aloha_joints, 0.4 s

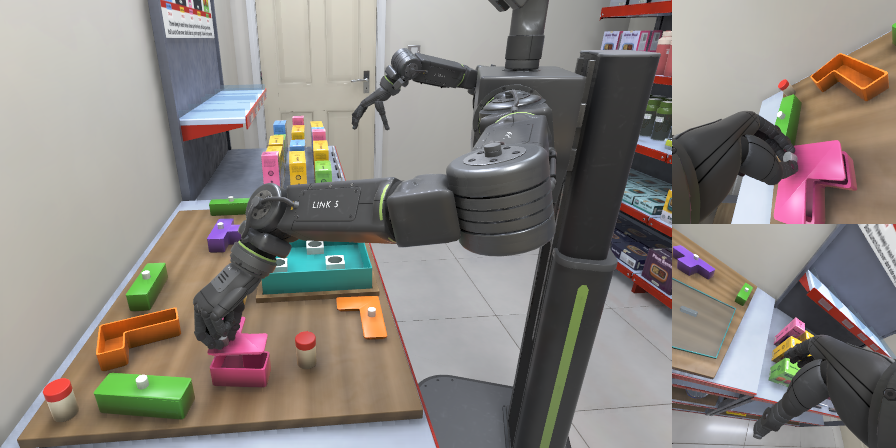R joints 120 92 -105 133 -105 74 -137, 417 -335 242, 0 0 -100, 100 0 0, 81, tips 13 -10 103, 18 89 104, 3 90 105, -11 90 102, -24 88 86. L joints 77 88 -92 108 47 -67 82, 457 509 94, 1 0 -100, -66 -75 -1, 7, tips 13 -29 104, 20 -49 105, 5 -47 106, -9 -36 47, -18 -35 43. Torso joints 691. Base. Camera 151 944 490, 26 -88 -40, -96 -28 -2
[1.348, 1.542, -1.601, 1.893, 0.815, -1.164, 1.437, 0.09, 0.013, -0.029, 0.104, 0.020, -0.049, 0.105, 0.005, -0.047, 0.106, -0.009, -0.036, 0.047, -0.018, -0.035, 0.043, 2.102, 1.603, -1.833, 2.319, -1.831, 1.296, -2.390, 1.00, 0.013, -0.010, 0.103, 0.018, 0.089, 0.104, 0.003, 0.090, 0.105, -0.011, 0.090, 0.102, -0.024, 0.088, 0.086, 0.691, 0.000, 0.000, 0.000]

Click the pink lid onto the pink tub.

[1.323, 1.535, -1.615, 1.882, 0.792, -1.146, 1.476, 0.00, 0.014, -0.043, 0.099, 0.019, -0.041, 0.102, 0.004, -0.040, 0.102, -0.009, -0.036, 0.047, -0.018, -0.035, 0.043, 2.102, 1.603, -1.833, 2.320, -1.831, 1.297, -2.390, 1.00, 0.013, -0.010, 0.103, 0.018, 0.089, 0.104, 0.003, 0.090, 0.105, -0.011, 0.090, 0.102, -0.024, 0.088, 0.086, 0.691, 0.000, 0.000, 0.000]
